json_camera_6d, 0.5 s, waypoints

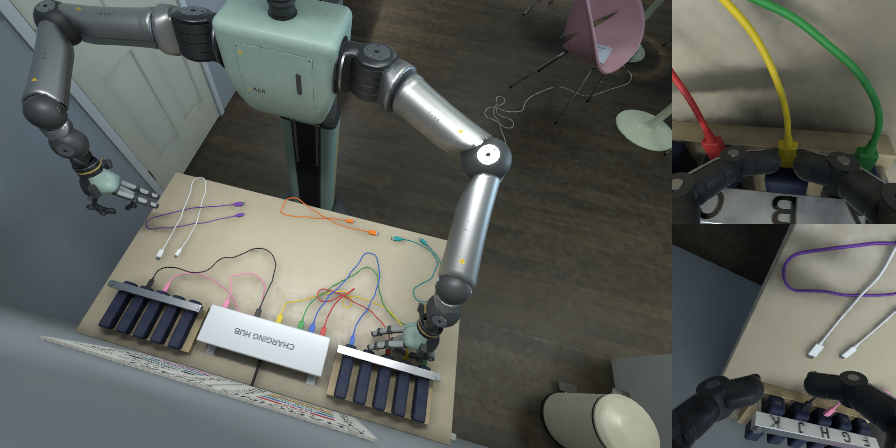R -643 -38 923, 5 69 72, 96 -24 17, 26, tips 0 -23 129, 23 101 130, 0 21 130, -23 103 129. L 195 368 862, -22 72 65, 94 34 -6, 8, tips 0 15 129, 23 -99 131, 0 -10 131, -23 -103 128. Base. Camera 966, 5 -46 -89
{"right": {"position": [-0.643, -0.038, 0.923], "rotation": [-0.290, -0.682, 0.671, 0.956, -0.243, 0.166], "gripper": 0.026, "thumb": [0.000, -0.023, 0.129], "index": [0.023, 0.101, 0.130], "middle": [0.000, 0.021, 0.130], "ring": [-0.023, 0.103, 0.129]}, "left": {"position": [0.195, 0.368, 0.862], "rotation": [0.262, -0.599, 0.756, 0.939, 0.340, -0.056], "gripper": 0.008, "thumb": [0.000, 0.015, 0.129], "index": [0.023, -0.099, 0.131], "middle": [0.000, -0.010, 0.131], "ring": [-0.023, -0.103, 0.128]}, "base": [0.000, 0.000, 0.000]}

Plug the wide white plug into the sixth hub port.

{"right": {"position": [-0.575, 0.059, 0.964], "rotation": [0.090, -0.600, 0.795, 0.995, 0.079, -0.053], "gripper": 0.025, "thumb": [0.000, -0.023, 0.129], "index": [0.023, 0.103, 0.130], "middle": [0.000, 0.021, 0.131], "ring": [-0.023, 0.103, 0.129]}, "left": {"position": [0.220, 0.296, 0.842], "rotation": [0.357, -0.584, 0.729, 0.903, 0.414, -0.110], "gripper": 0.025, "thumb": [0.000, 0.022, 0.129], "index": [0.023, -0.102, 0.129], "middle": [0.000, -0.020, 0.131], "ring": [-0.023, -0.103, 0.129]}, "base": [0.000, 0.000, 0.001]}
